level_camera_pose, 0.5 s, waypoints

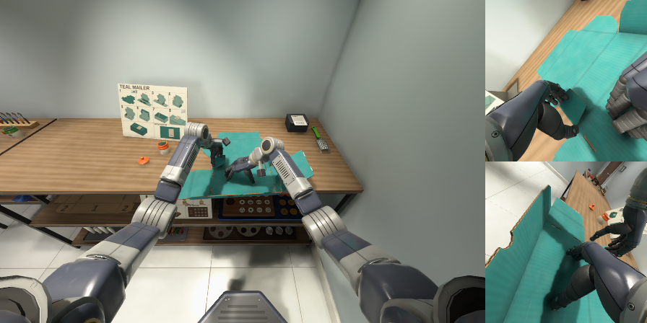R -11 582 470, -3 100 2, -99 -3 17, 96, tips 11 -12 123, 21 104 125, 3 108 124, -13 105 122, -28 103 103. L -126 548 571, -3 100 -10, -25 -10 -96, 59, tips 15 -9 125, 21 -82 125, 4 -84 125, -12 -85 122, -28 -87 109. Base. Head 0 45. Camera 597, 0 70 71, 100 0 0
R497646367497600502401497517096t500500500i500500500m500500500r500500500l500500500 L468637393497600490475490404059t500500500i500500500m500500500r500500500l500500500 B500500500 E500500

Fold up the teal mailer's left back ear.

R499650368500600500401500517088t494508501i500501500m500483504l500499500 L469635393499600496474496403061i500497501
